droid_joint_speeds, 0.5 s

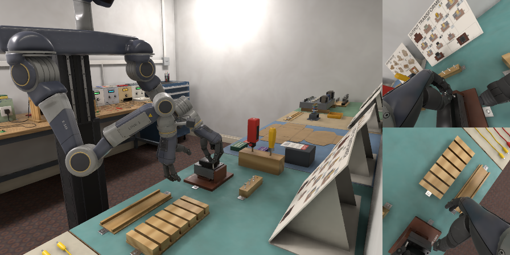R joints -22 32 -22 89 19 -113 141, 401 96 122, 0 71 -71, 0 -71 -71, 88, tips 15 -5 124, 24 98 125, 6 99 126, -10 41 66, -21 39 59. L joints 76 34 -100 118 0 -86 49, 437 234 107, 3 9 -100, -96 -29 -6, 0, tips 15 -41 123, 24 -53 125, 6 -53 125, -10 -41 62, -21 -39 57. Torso joints 630. Base. Camera 934 -541 479, -59 77 -25, 79 61 -2

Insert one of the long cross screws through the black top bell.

[0.00, 0.00, 0.00, 0.00, 0.00, 0.00, 0.00, 0.08, 0.000, 0.000, 0.000, 0.000, 0.000, 0.000, 0.000, 0.000, 0.000, 0.000, 0.000, 0.000, 0.000, 0.000, 0.000, 0.04, -0.01, -0.05, -0.03, -0.02, 0.05, 0.01, 1.00, 0.000, 0.000, 0.000, 0.000, 0.000, 0.000, 0.000, 0.000, 0.000, 0.000, 0.000, 0.000, 0.000, 0.000, 0.000, 0.000, 0.000, 0.000, 0.000]
